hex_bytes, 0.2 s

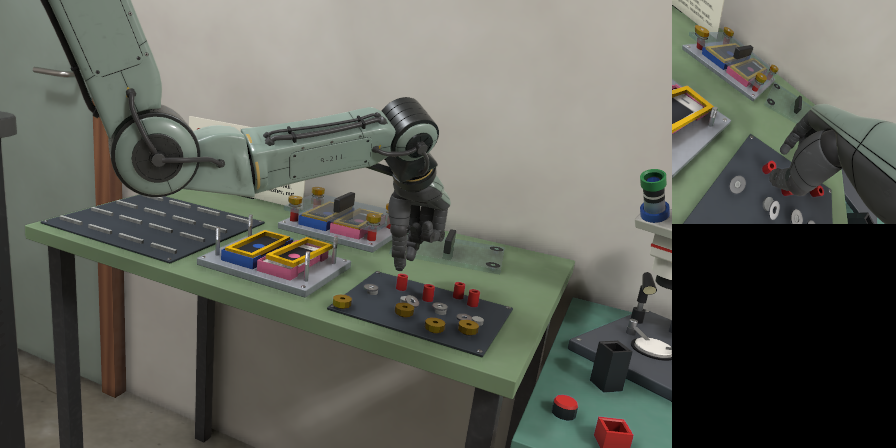R 150 369 998, 0 100 0, 46 0 89, 16, tips 20 32 149, 20 81 150, 8 53 90, -13 48 80. Camera 431, 3 31 95, 100 -8 0

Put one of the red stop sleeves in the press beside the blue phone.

7FE8017F4800800800DC1800800800800800800800800800800800800
